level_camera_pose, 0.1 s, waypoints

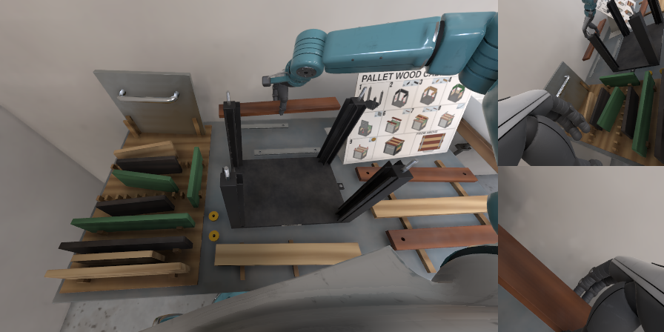R 98 377 499, 0 100 0, -8 0 100, 47, tips 15 15 124, 24 77 125, 7 77 125. L -504 212 103, 0 100 1, -56 0 -83, 37, tips 15 -21 124, 24 -73 126, 6 -73 125. Base. Head -16 56. Camera 553, 0 82 57, 100 0 0
R525594375500600500492500600047t500500500i500500500m500500500 L374553276500600501444500417037t500500500i500500500m500500500 B500500500 E500500

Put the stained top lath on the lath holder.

R530576371500600500492500600032t501516498i499491499m500492498 L374553276499600501444500417038 E505500
